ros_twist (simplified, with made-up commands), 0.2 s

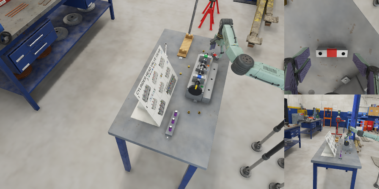R 782 -158 54, 0 0 -100, -86 51 0, 92. Base. Camera 499 1117 1107, 38 -47 -80, -80 -60 -3

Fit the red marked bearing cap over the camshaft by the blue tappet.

twist: {linear: {x: 0.000, y: 0.001, z: -0.082}, angular: {x: 0.01, y: -0.01, z: -0.01}}
gripper: {position: 0.092}
cmd_vel: {linear: {x: 0.000, y: 0.000}, angular: {z: 0.00}}
